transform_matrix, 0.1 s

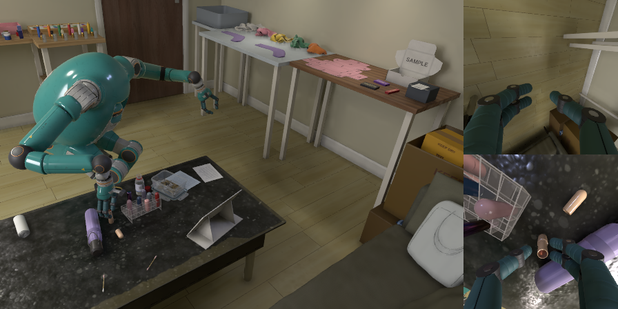R 300 -483 468, 0 2 -100, -6 -100 -2, 27, tips 0 -23 146, 12 22 146, -12 21 146. L 560 414 575, 47 19 -86, 67 56 48, 27, tips 0 23 145, 12 -21 146, -12 -21 146. Base. Camera 895 -1522 1438, -9 85 -51, 99 14 6
right matrix: 0.998 -0.063 0.003 0.300 -0.063 -0.998 0.021 -0.483 0.002 -0.021 -1.000 0.468; gripper: 0.027; thumb: 0.000 -0.023 0.146; index: 0.012 0.022 0.146; middle: -0.012 0.021 0.146
left matrix: -0.575 0.671 0.467 0.560 0.806 0.561 0.187 0.414 -0.136 0.484 -0.864 0.575; gripper: 0.027; thumb: 0.000 0.023 0.145; index: 0.012 -0.021 0.146; middle: -0.012 -0.021 0.146
base: 0.000 0.000 0.000

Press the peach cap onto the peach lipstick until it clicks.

right matrix: 0.998 -0.063 0.003 0.300 -0.063 -0.998 0.021 -0.483 0.002 -0.021 -1.000 0.476; thumb: 0.000 -0.024 0.145; index: 0.012 0.023 0.146
left gripper: 0.028; thumb: 0.000 0.024 0.145; index: 0.012 -0.022 0.146; middle: -0.012 -0.022 0.146
